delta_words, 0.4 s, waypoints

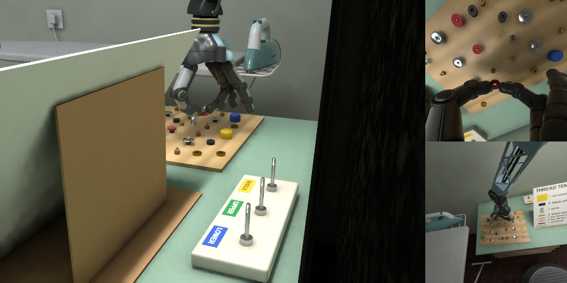R -13 250 890, 0 100 0, 81 0 59, 13, tips 0 -21 158, 30 108 169, 0 15 160, -30 108 169. Camera 1077, 1 34 94, 100 -2 0

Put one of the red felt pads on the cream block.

R right 85 up 15 near 40 ccw 19 close 13t500502499i500499501m500497498r500499501
